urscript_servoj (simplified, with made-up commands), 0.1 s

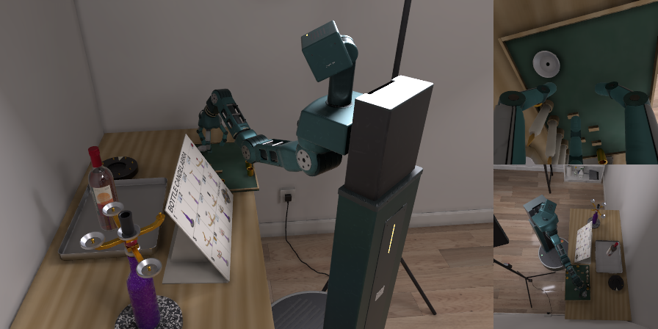R joints 12 62 62 12 -86 163, 693 -102 64, 0 -1 -100, -99 -14 0, 70, tips 0 -44 153, 37 22 152, -37 22 152. Torso joints 410. Base. Camera -511 856 901, 61 -59 -52, -70 -71 -2
servoj([0.2010, 1.0868, 1.0808, 0.2147, -1.5005, 2.8529])
rq_move(134)
set_thumb([0.000, -0.044, 0.153])
set_index([0.037, 0.022, 0.152])
set_middle([-0.037, 0.022, 0.152])
set_torso([0.410])
set_base([0.000, 0.000, 0.0000])

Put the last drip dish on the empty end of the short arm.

servoj([0.2026, 1.1051, 1.0390, 0.2147, -1.4826, 2.8584])
rq_move(78)
set_thumb([0.000, -0.061, 0.153])
set_index([0.053, 0.031, 0.152])
set_middle([-0.053, 0.031, 0.152])
